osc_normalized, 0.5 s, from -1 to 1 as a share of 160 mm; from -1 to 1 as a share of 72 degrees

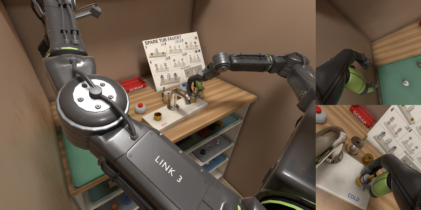R 514 -271 63, 0 0 -100, 100 -9 0, 16, tips 15 30 124, 24 62 125, 6 61 125, -10 42 56, -22 42 51. L 677 215 289, -1 0 -100, -99 -10 1, 40, tips 15 -19 125, 24 -74 125, 7 -75 125, -10 -41 65, -21 -39 59. Base. Camera 111 354 505, 60 -56 -57, -69 -72 -1

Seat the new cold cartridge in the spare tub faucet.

[0.003, 0.001, 0.011, 0.002, -0.003, 0.000, 0.98, 0.008, 0.008, -0.003, 0.000, 0.000, 0.000, 0.002, 0.005, 0.007, 0.000, 0.000, 0.000, 0.000, 0.000, 0.000, 0.000, 0.000, 0.000, 0.000, 0.000, 0.000, 0.16, 0.000, 0.000, 0.000, 0.000, 0.000, 0.000, 0.000, 0.000, 0.000, 0.000, 0.000, 0.000, 0.000, 0.000, 0.000, 0.000, 0.000, 0.000]
